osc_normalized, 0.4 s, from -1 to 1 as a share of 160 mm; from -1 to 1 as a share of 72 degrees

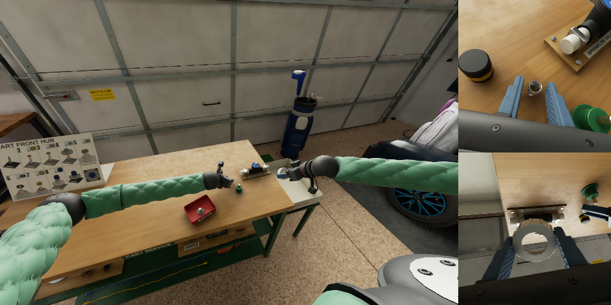R 584 -411 155, 64 25 -73, -34 94 3, 55. L 731 -172 20, 51 -56 -66, -74 -67 0, 32. Head -14 38. Camera 145 -26 698, 76 -19 -62, -24 -97 0

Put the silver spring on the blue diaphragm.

[0.000, 0.001, 0.000, 0.000, 0.000, 0.000, 0.19, 0.002, -0.005, 0.018, -0.006, 0.003, 0.000, 0.81, 0.000, 0.000]
